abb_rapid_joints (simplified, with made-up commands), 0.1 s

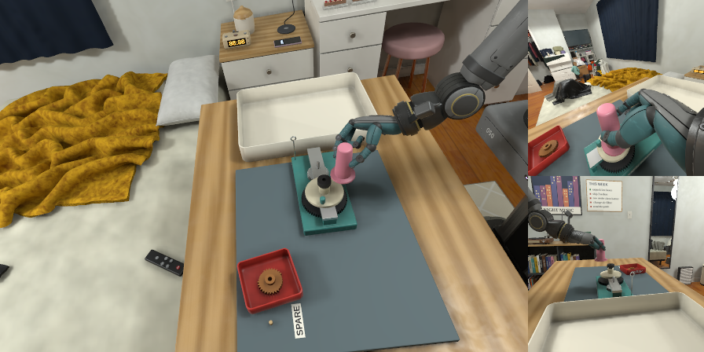R joints -16 15 -8 133 23 -31 56, 542 55 169, 65 49 -58, 60 -80 0, 15, tips 13 20 104, 13 57 105, 6 38 53. Torso joints 544. Base. Camera 669 484 634, 6 -66 -75, -99 7 -14
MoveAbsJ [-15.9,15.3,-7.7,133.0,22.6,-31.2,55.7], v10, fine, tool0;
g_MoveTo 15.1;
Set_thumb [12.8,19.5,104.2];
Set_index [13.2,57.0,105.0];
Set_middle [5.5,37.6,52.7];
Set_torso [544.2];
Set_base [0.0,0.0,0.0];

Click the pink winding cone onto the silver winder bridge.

MoveAbsJ [-8.2,16.9,-9.4,127.8,13.0,-26.7,61.2], v400, fine, tool0;
g_MoveTo 0.0;
Set_thumb [13.8,34.3,100.4];
Set_index [14.7,42.4,100.8];
Set_middle [5.5,37.6,52.5];
